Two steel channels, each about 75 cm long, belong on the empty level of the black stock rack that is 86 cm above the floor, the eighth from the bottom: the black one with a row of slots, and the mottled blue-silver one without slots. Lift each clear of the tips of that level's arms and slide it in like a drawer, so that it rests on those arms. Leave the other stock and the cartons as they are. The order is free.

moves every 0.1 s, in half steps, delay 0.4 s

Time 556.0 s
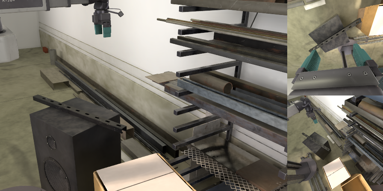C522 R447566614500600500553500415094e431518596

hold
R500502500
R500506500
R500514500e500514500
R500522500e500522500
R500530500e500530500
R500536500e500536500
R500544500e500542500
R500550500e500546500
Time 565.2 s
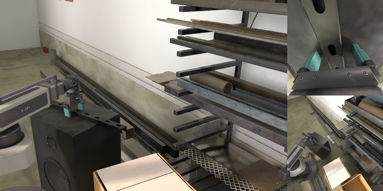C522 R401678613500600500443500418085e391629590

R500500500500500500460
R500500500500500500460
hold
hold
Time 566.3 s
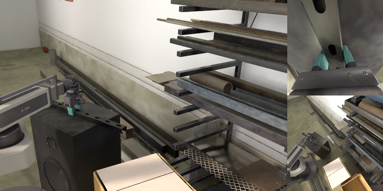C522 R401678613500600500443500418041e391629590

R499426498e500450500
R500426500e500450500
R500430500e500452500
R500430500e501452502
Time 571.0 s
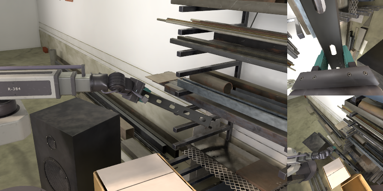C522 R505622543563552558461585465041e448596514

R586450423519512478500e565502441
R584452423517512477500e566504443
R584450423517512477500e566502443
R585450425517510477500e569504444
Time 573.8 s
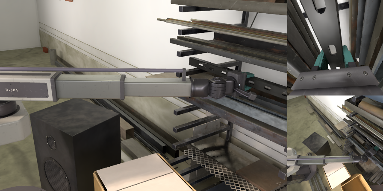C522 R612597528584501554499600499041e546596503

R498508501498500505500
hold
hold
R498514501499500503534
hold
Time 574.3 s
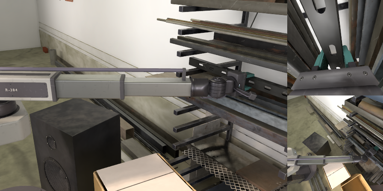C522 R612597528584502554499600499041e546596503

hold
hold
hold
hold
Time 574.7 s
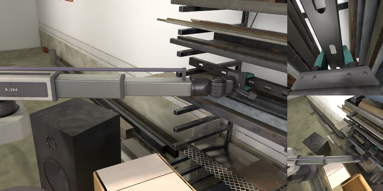C522 R612597528584502554498600499041e546596503

hold
hold
hold
R492498495
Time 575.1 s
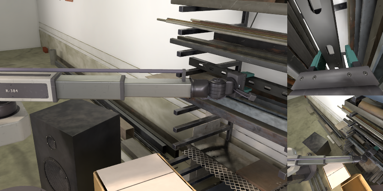C522 R612598528584502554498600499054e546597503

R480496486
R460492472501500497500
R440490461502500495500
R428492446502498495500
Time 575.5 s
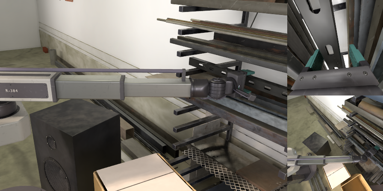C522 R612599529584504554497600498075e546597503

R427496438503494497500
R439498440
R451500448500494500500
R467498463500494500500
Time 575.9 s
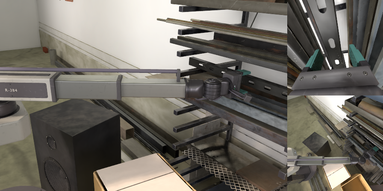C522 R605597524584502554498600499075e539596499

R477500474
R489500489
R496500495
hold
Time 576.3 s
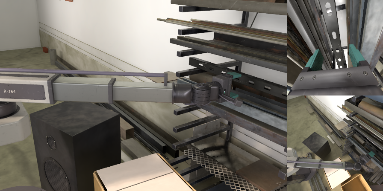C522 R593597513583500556500600500075e527597487

hold
hold
R500502500
R500512500e500512500
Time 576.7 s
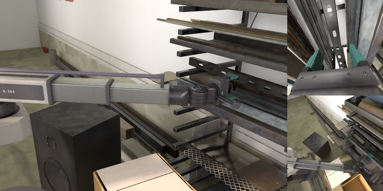C522 R589597509582500558500600500075e525597484

R500528500e500528500
R500546500e500542500
R500556500e500548500
R500562500e500550500
R500560500e500548500
R500558500e500548500
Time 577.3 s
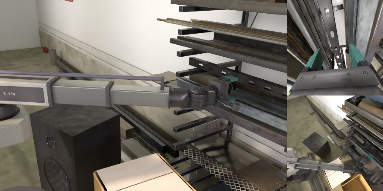C522 R589600509582500558500600500075e525599484

R500556500e500548500
R500554500e500548500
R500550500e500548500
R500538500e500546500
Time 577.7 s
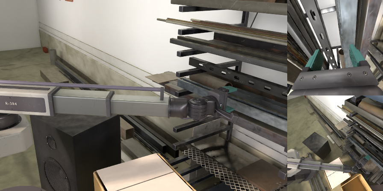C522 R589611509582502558498600499075e525609484

R500522500e500528500
hold
hold
R512498508
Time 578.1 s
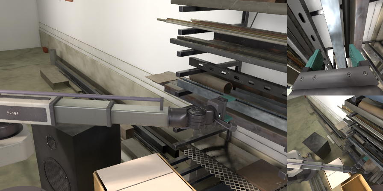C522 R589621509582501558499600500075e525619484

R526500518
R549500533
R564500546
R568502549
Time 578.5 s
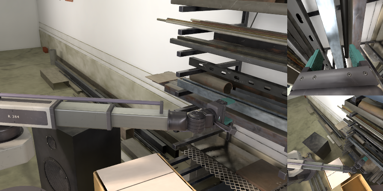C522 R589622509582500558500600500075e525623484

R559502544
R542500531
R527500520
R514500508
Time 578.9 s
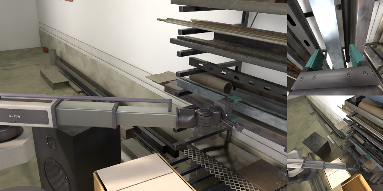C522 R599622516581500558500600500075e533622489

hold
hold
R498500501500500500460
R500500500500500500460
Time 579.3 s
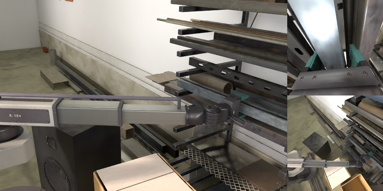C522 R607623522582500558500600500075e542622495

R500500500500500500460
hold
R500500500500500500460
R500500500500500500460
R500500500500500500460
R500500500500500500460
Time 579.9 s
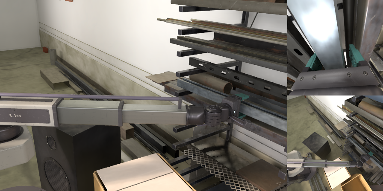C522 R607623522582500558500600500069e543622495

R500504500500500500460
hold
hold
hold
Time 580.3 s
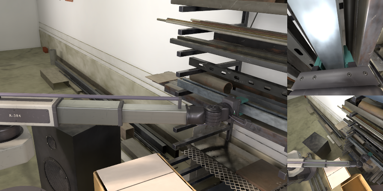C522 R607622522582500558500600500041e543622495

R499496498503500497500
R497488499504500494500
R489480493507500491500
R476474488508502488500
R452478475
R434484467
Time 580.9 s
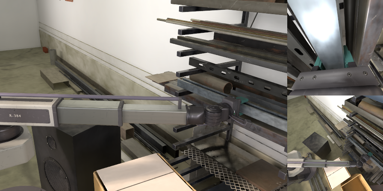C522 R607622522582499558501600500041e543623495

R419488460502502499500
R413492456500504500500
R413498456500506500500
R416498459
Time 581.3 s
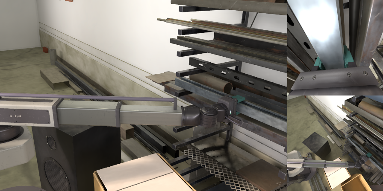C522 R603619520582493557506600504041e538623494

R430496467500500500500
R444498472
R463498480
R472498489500500500500
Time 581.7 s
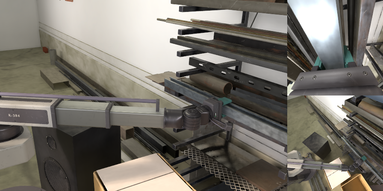C522 R585618510584492554506600504041e521622487

hold
hold
hold
R496496501500494500500
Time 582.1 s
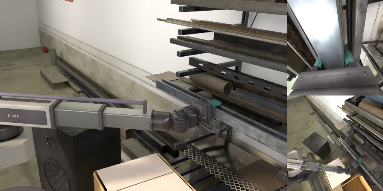C522 R574618505584493554506600504041e509622483

hold
R499498498500504500500
R500494500500508500500
R497482503
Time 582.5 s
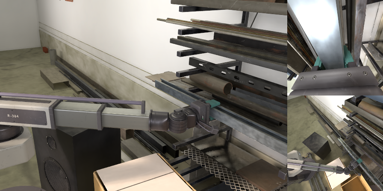C522 R573618505584493554506600504041e507622482

R496466501500492500500e506474493
R499450498500496500500e505458496
R501438497e499452503
R498428501500506500500e497450508
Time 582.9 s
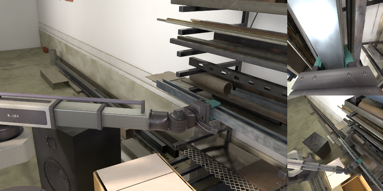C522 R574618504586493551506600504041e507622483

R495432504e500452500
R498436501e505452496
R501442497e502452499
R497442499e498452505
